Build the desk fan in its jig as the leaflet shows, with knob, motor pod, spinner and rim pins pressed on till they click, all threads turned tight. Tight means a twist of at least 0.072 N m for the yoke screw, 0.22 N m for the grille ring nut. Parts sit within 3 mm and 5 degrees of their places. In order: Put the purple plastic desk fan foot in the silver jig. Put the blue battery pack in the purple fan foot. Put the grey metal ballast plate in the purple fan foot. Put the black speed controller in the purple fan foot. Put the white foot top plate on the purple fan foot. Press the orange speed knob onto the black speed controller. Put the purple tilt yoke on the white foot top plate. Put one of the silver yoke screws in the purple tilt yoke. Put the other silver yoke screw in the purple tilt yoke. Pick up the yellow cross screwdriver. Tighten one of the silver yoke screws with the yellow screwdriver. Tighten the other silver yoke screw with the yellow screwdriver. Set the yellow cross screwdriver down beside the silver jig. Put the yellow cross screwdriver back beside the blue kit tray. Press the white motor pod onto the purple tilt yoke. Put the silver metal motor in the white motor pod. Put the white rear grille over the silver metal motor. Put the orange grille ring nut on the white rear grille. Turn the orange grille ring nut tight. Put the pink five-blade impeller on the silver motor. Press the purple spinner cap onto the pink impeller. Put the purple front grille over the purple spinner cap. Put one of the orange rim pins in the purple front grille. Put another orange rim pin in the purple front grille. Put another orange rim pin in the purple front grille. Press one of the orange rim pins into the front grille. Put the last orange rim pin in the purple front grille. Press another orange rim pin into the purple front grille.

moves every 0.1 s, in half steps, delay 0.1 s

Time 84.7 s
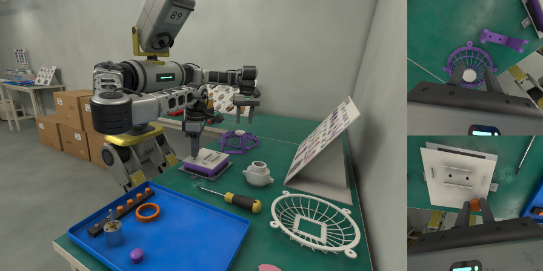C519 R496579424500600501485501401024e451529367 L549565483500600500400500494044e548521554

R500508500
R500510500
R500510500
R500510500
R500510500
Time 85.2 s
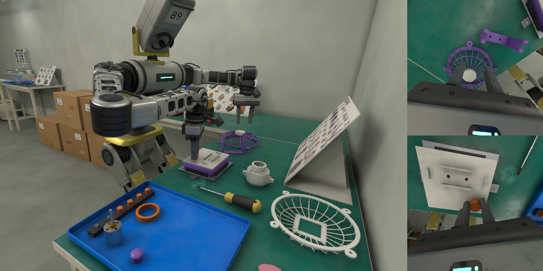C519 R496582424500600501485501401024e451531367 L549565483500600500400500494044e548521554

R500508500
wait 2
R500506500
R500510500
R500514500
R500518500
hold
R499518499
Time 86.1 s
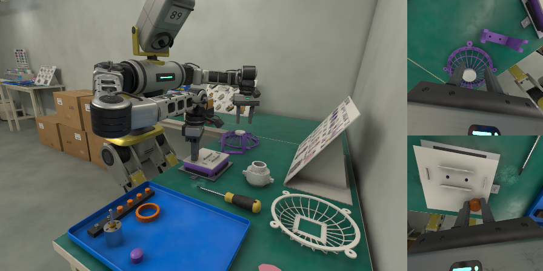C519 R496583424501600501485501401024e451531367 L549565483500600500400500494044e548521554

hold
hold
R499520499
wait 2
R499514499
R499508499
R499504499
R500502500500502500510
hold
R500500500
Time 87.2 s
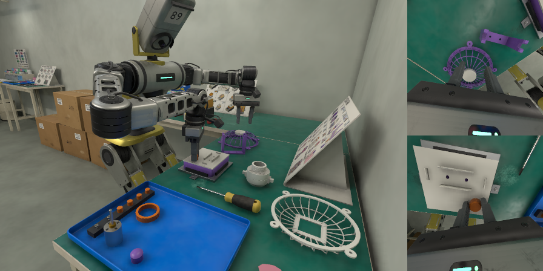C519 R496583424501600501485501401034e451531367 L549565483500600500400500494044e548521554

hold
hold
hold
R500492500 L489500485500500500540
R500482500 L477502469500500500540
R500470500 L464502449501502501540
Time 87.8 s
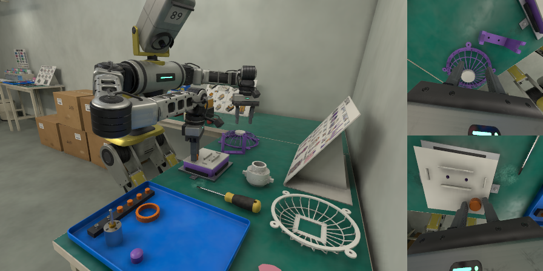C519 R496581424501600500484501401034e451531367 L547565480500600500400500494080e549522551

R497462497501498501500 L454500439501502501530
R482456475501490501500 L457500442500500500500
R466456449500480500486 L468500456
R453470429500472500500 L478500471
R445484415499468501500 L486500483
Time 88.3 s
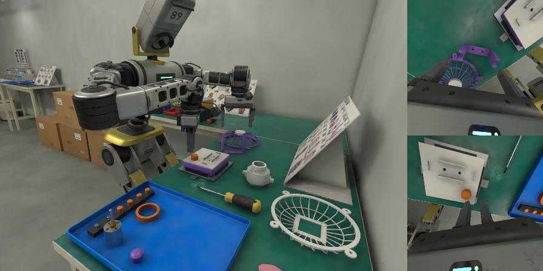C519 R490571414500600501497501400020e440525362 L537565467500600500400500495110e551522536

R439492409499466501500
R437494409500466500500
R439494409500464500500
R439492409499464501500
R439492409499464501500
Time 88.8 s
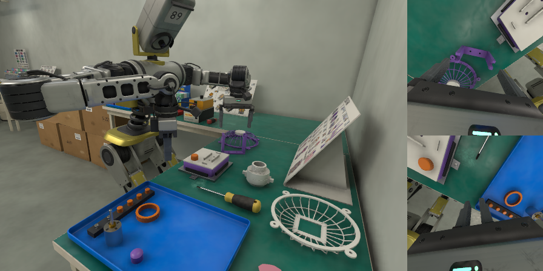C519 R473569390500600501529501404020e408520361 L537565466500600500400500495110e551522536

R439492409499464499500
R439492409499464499500
R439494409499464501500
R439494409499464501500
R441496410499466501500
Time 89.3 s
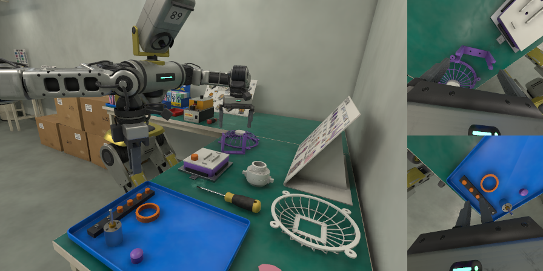C519 R457567366500600501558501419020e385514369 L537565466500600500400500495110e551522536

R449510422499470501500
R460530439500476500500e475498515
R477548467499486499500e490504507
R492554488
R500548500
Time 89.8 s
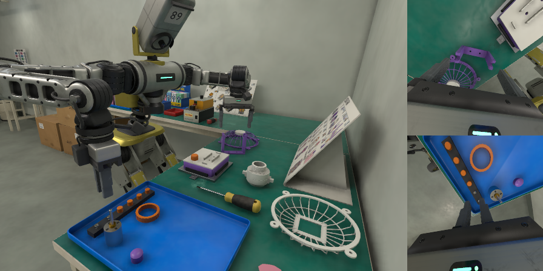C519 R448575353500600500571500430020e379513373 L537565466500600500400500495110e551522536

R501536501
R501524501
R500514500
R500508500
hold
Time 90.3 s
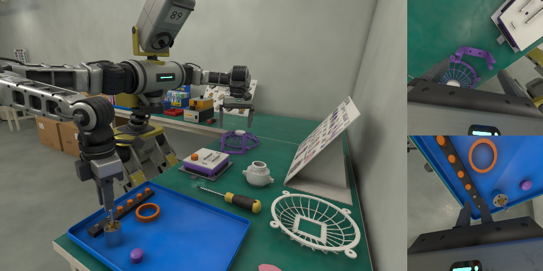C519 R448581353500600500571500430020e380513373 L537565466500600500400500495110e551522536

hold
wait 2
L499520499
L499540499
L500548500
L500546500500498500500
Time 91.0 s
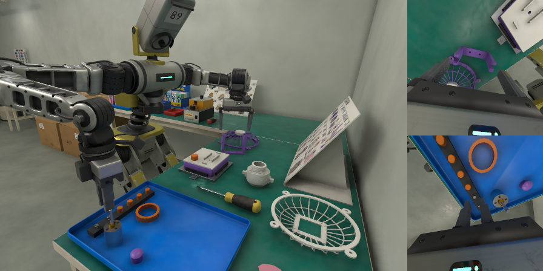C519 R448582353500600500571500430020e380513373 L536570466500600500400500495110e551525536

L500542500
L500534500
L501522499
L500514500
hold
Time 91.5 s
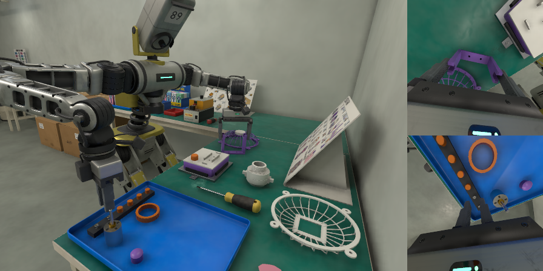C519 R448581353500600500571500430020e380513373 L537579466500600500400500494110e550529536

L500502500
L500500500500500500460
L500500500500500500460
L500500500500500500460
L500500500500500500490
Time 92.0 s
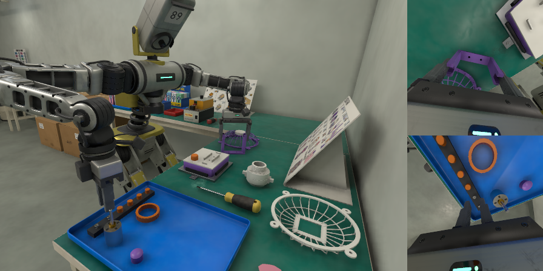C519 R448581353500600500571500430020e380513373 L537580466500600500400500494103e550529536

L500500500500500500490
L500500500500500500490
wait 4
L500476500
L499450499
L492428486500492500500e508458482
L484418474500482500500e507456463
L474428461500472500500e505460449
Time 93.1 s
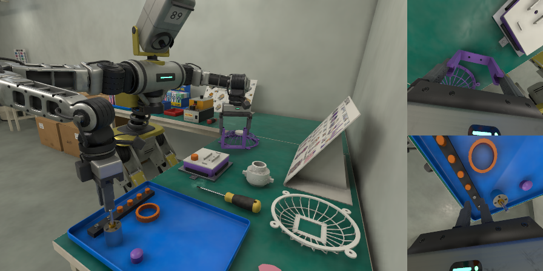C519 R448581353500600500571500430020e380514373 L535568464500600500401500490103e552522532

L469448452500466500500e502452443
L469472449500462500500e496460440
L469486449500462500500
L469498449500464500500
L469498449500464500500
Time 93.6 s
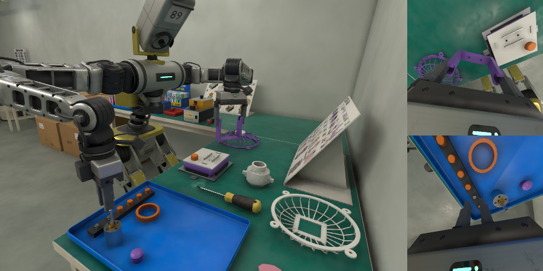C519 R448581353500600500571500430020e380513373 L527558451500600500409500459103e551515517

L468498448499464501500
L466498449499462501500
L468500451499462499500
L469500449499464499500
L468498448500464500500
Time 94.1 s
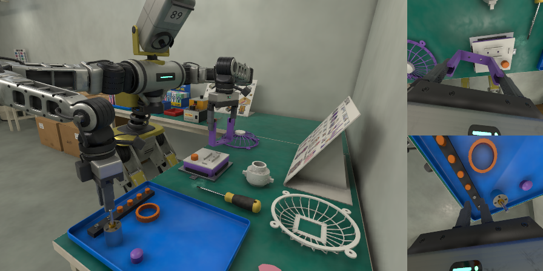C519 R448581353500600500571500430020e380513373 L519558438500600500428500430103e546513502

L469500449500464500500
L475510458500470500500
L480518470499478501500
L489522483499486501500
L496518493
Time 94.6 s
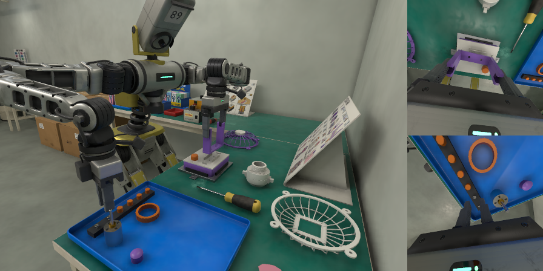C519 R448581353500600500571500430020e380513373 L512561427499600500449500414103e541514492

L499510499
hold
hold
L501500501
hold
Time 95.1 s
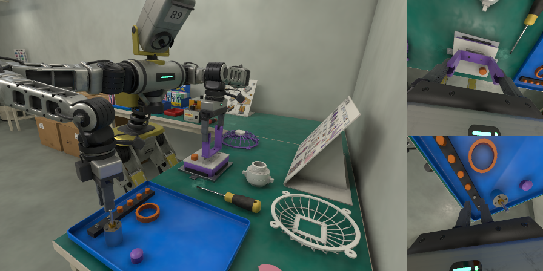C519 R448581353500600500571500430020e380513373 L512563427499600500450499413103e541515492

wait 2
L500502500
L500506500
L500508503501500499500
L500510503
L499510501
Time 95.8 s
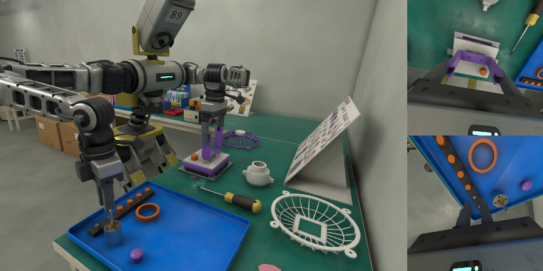C519 R448581353500600500571500430020e380513373 L512564427500600500450500413103e541516492

L500510500
L500510500
L501510501
L500510500
L500508500
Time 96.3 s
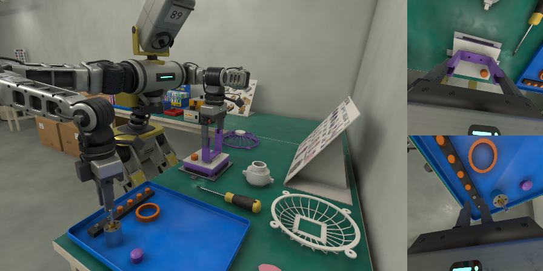C519 R448581353500600500571500430020e380513373 L512567427500600500450500413103e542517493

L500508500
L500510500
L500508500
hold
hold
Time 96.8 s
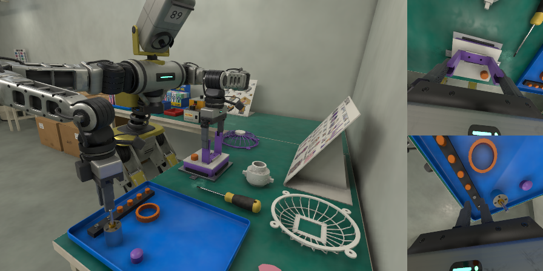C519 R448582353500600500571500430020e380513373 L512568427500600500450500413103e542518493

L500500500
hold
hold
hold
L500500500500500500510
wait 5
R500520503 L500490500
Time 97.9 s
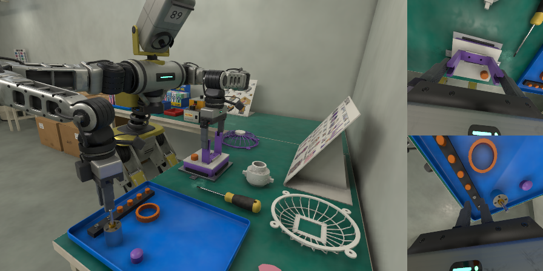C519 R448581353500600500571500430020e380513373 L512569427500600500450500413110e542518493

R500538503 L500476500
R500538503 L500456500
R499528501 L501444504
R500518500 L515444530
R500512500500502500480 L529456558500500500460
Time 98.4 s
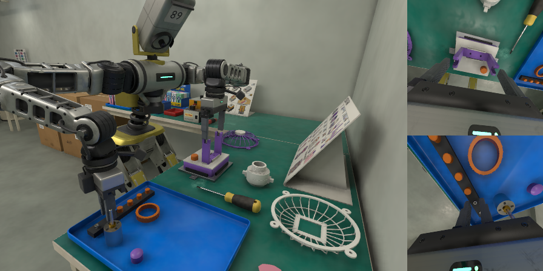C519 R448590353500600500571500430020e381514372 L513557430500600500450500413110e543512495

L541474582
L545492592
L548502595501500499500
L548506595
L548516595
